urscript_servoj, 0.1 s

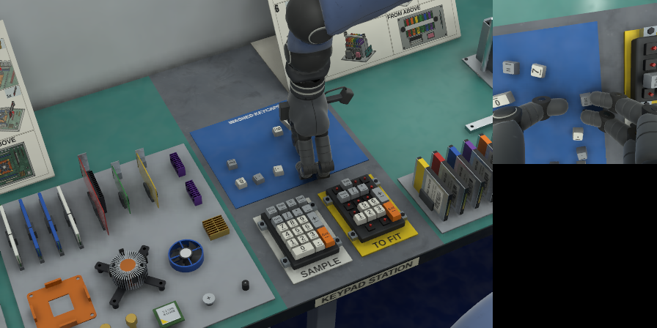R joints 112 9 -128 96 -54 18 0, 770 37 859, 0 0 -100, -100 7 0, 24, tips 0 -21 159, 15 30 160, -15 20 160. Torso joints 654. Camera -237 438 1964, 67 -19 -72, -31 -95 -3
servoj([1.9497, 0.1528, -2.2379, 1.6779, -0.9382, 0.3060, -0.0026])
rq_move(216)
set_thumb([0.000, -0.021, 0.159])
set_index([0.015, 0.030, 0.160])
set_middle([-0.015, 0.020, 0.160])
set_torso([0.654])

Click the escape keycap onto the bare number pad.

servoj([1.9460, 0.1533, -2.2387, 1.6769, -0.9357, 0.3032, -0.0026])
rq_move(210)
set_index([0.015, 0.036, 0.163])
